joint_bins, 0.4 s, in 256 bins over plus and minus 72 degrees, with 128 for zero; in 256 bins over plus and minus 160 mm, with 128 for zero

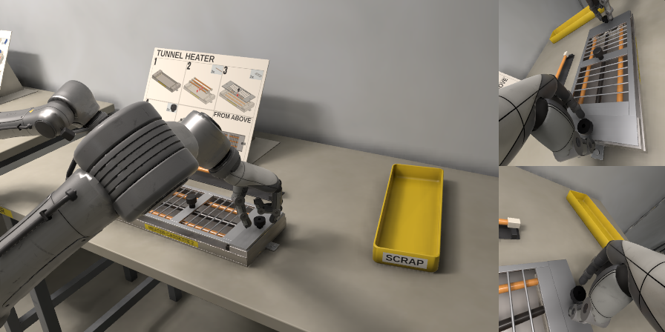R joints -47 142 42 113 80 -65 108, 623 -415 58, 0 1 -100, 65 -76 -1, 22, tips 14 24 134, 16 77 136, 6 47 80, -11 43 71. L joints 85 38 -61 104 79 -68 25, 641 -57 57, 0 2 -100, -52 85 1, 22, tips 14 -24 134, 16 -78 136, 7 -47 81, -11 -44 71. Torso joints 524. Base. Camera -92 -833 605, 76 46 -46, 49 -87 -6

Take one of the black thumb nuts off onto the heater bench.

108 133 156 115 138 93 156 54 128 128 128 129 128 128 128 128 128 128 128 128 131 113 141 88 177 101 25 54 128 128 128 128 129 128 128 128 128 128 128 128 127 128 128 128
